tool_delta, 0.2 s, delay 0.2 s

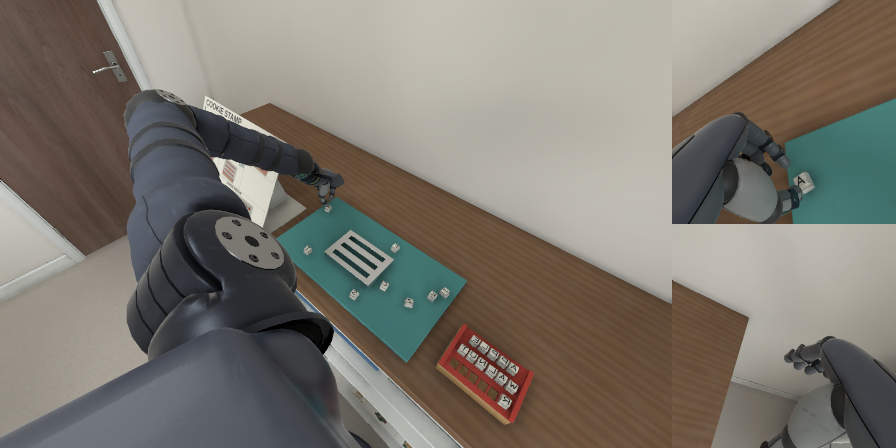R 476 181 -23, 0 100 0, 86 0 52, 96, tips 15 -12 123, 21 106 124, 4 106 125, -13 107 122, -28 104 102. L -26 597 659, 0 100 0, -49 0 -87, 10, tips 15 -29 124, 15 -65 125, 6 -43 74, -10 -40 66, -21 -39 60. Base. Head 59 47. Camera 652, 0 73 68, 100 0 0

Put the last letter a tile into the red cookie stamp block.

R500500500 L500501506500500498500t500500500i500500500m500500500r500500499l500500500 B500500500 E500500
